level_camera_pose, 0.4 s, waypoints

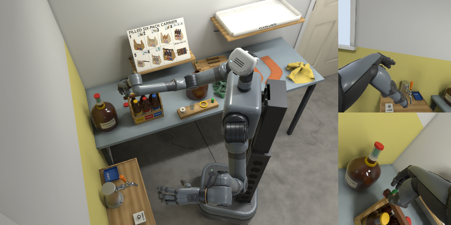R -364 1295 1236, -6 100 6, -77 -8 64, 27, tips 17 25 123, 25 68 125, 6 68 124, -13 40 66. L -53 1108 501, -59 55 59, 81 34 48, 96, tips 17 13 122, 29 -106 123, 6 -107 125, -18 -107 121. Base. Camera 1565, -4 77 63, 100 6 0
R409824559494600506423492564027t500500500i500500500m500500500r500500500 L487777375441555559581534548096t500500500i500500500m500500500r500500500 B500500500

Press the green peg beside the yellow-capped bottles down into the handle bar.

R409819559494600506423492564027t500501500r500500499
